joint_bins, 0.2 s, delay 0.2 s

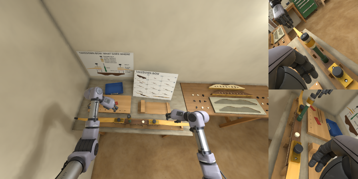R joints 2 23 103 55 -83 -57, 430 -295 194, 0 0 -100, 44 90 0, 45, tips 15 17 124, 23 77 125, 5 77 125, -11 40 66, -27 37 60. L joints 29 2 74 40 -108 -92, 512 188 210, 0 0 -100, 21 98 0, 35, tips 16 -24 123, 23 -75 125, 5 -74 124, -11 -40 65, -27 -37 59. Torso joints 719. Base. Head 0 58. Camera 229 0 968, 53 0 -85, 0 -100 0

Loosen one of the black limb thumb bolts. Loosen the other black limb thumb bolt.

147 112 111 119 106 102 119 128 128 128 128 128 128 128 128 128 128 128 128 128 128 128 128 128 128 128 128 128 119 128 128 128 128 128 128 128 128 128 128 128 128 128 128 128 128 128 128 128 128 128
